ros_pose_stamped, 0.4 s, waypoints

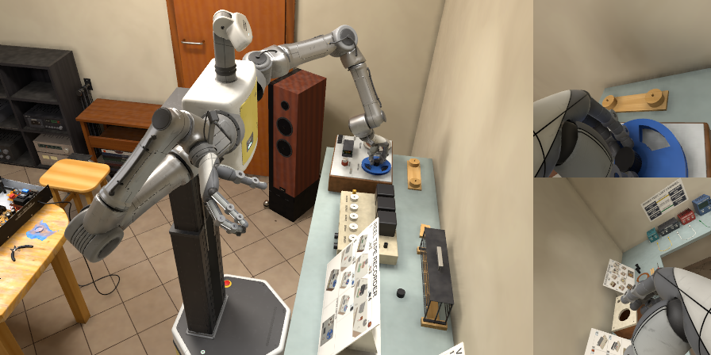R 258 -532 669, 92 -9 -39, -16 -97 -16, 104, tips 9 -10 133, 25 112 135, 7 113 135, -11 113 131. L 572 440 144, 0 0 -100, -78 -62 0, 26, tips 15 -29 134, 26 -70 136, 7 -71 136, -11 -46 60. Base. Camera 444 -1246 1305, -17 78 -61, 98 20 -1
right_pose: {position: {x: 0.2579, y: -0.5316, z: 0.6695}, orientation: {x: -0.827, y: 0.114, z: -0.550, w: 0.023}}
right_gripper: {position: 0.1037}
right_thumb: {thumb_x: 0.0088, thumb_y: -0.0100, thumb_z: 0.1331}
right_index: {index_x: 0.0249, index_y: 0.1122, index_z: 0.1349}
right_middle: {middle_x: 0.0065, middle_y: 0.1127, middle_z: 0.1353}
right_ring: {ring_x: -0.0114, ring_y: 0.1131, ring_z: 0.1313}
left_pose: {position: {x: 0.5723, y: 0.4399, z: 0.1435}, orientation: {x: 0.900, y: -0.435, z: 0.000, w: 0.003}}
left_gripper: {position: 0.0256}
left_thumb: {thumb_x: 0.0150, thumb_y: -0.0288, thumb_z: 0.1339}
left_index: {index_x: 0.0263, index_y: -0.0697, index_z: 0.1356}
left_middle: {middle_x: 0.0066, middle_y: -0.0714, middle_z: 0.1357}
left_ring: {ring_x: -0.0112, ring_y: -0.0464, ring_z: 0.0604}
base: {forward: 0.0000, left: 0.0000, turn_left: 0.000}

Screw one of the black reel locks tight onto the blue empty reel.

right_pose: {position: {x: 0.2585, y: -0.5320, z: 0.6692}, orientation: {x: -0.827, y: 0.114, z: -0.550, w: 0.023}}
right_thumb: {thumb_x: 0.0088, thumb_y: -0.0099, thumb_z: 0.1331}
left_pose: {position: {x: 0.5732, y: 0.4402, z: 0.1429}, orientation: {x: 0.999, y: -0.038, z: -0.001, w: 0.001}}
left_gripper: {position: 0.0340}
left_thumb: {thumb_x: 0.0141, thumb_y: -0.0255, thumb_z: 0.1340}
left_index: {index_x: 0.0260, index_y: -0.0764, index_z: 0.1356}
left_middle: {middle_x: 0.0066, middle_y: -0.0758, middle_z: 0.1358}
left_ring: {ring_x: -0.0111, ring_y: -0.0439, ring_z: 0.0701}
base: {forward: 0.0000, left: -0.0001, turn_left: 0.000}
